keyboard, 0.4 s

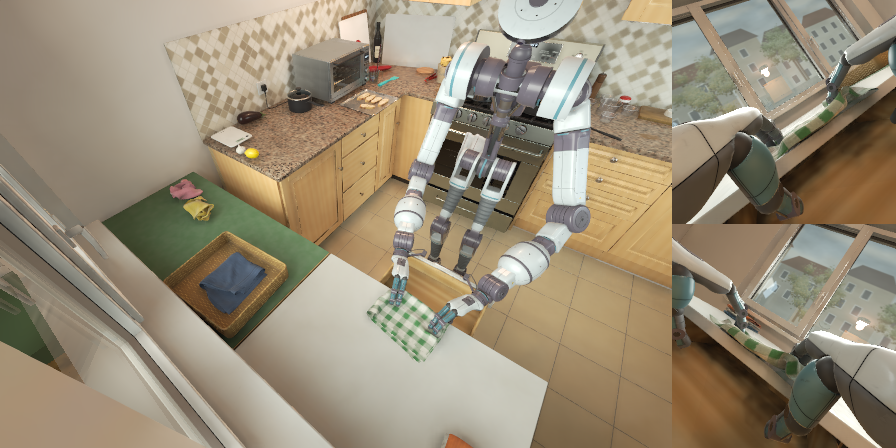R 213 1117 667, -21 77 -61, -23 -64 -73, 91, tips 21 3 154, 30 115 155, 5 114 154. L 360 1116 539, -55 76 -34, 64 65 41, 91, tips 21 -3 153, 30 -114 154, 6 -115 154. Base. Camera 1859, -3 71 70, 100 4 0

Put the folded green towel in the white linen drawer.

R> d4 r1 w5 x2 index -1 0 0 middle 1 0 0 L> d5 w7 x1
